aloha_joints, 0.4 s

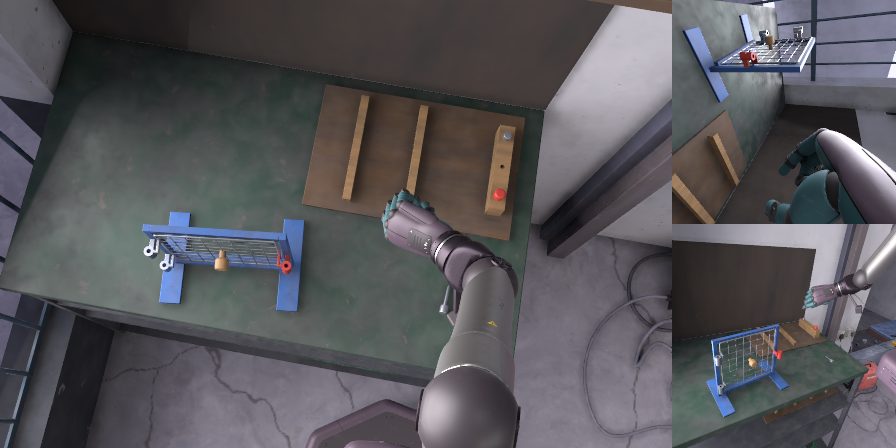R joints -30 28 -22 120 -72 -49 -18, 514 214 1073, 72 18 -67, -24 97 0, 18, tips 15 24 124, 16 70 126, 6 43 73, -10 40 65, -21 39 59. Torso joints 784. Base. Camera 153 200 2282, 23 9 -97, 36 -93 0
[-0.529, 0.483, -0.385, 2.098, -1.261, -0.855, -0.320, 0.19, 0.015, 0.024, 0.124, 0.016, 0.070, 0.126, 0.006, 0.043, 0.073, -0.010, 0.040, 0.065, -0.021, 0.039, 0.059, 0.784, 0.000, 0.000, 0.000]

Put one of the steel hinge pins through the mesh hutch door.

[-0.361, 0.516, -0.494, 1.988, -1.791, -1.064, 0.071, 0.25, 0.015, 0.020, 0.124, 0.015, 0.074, 0.125, 0.006, 0.043, 0.075, -0.010, 0.040, 0.066, -0.021, 0.039, 0.059, 0.784, 0.000, 0.000, 0.000]
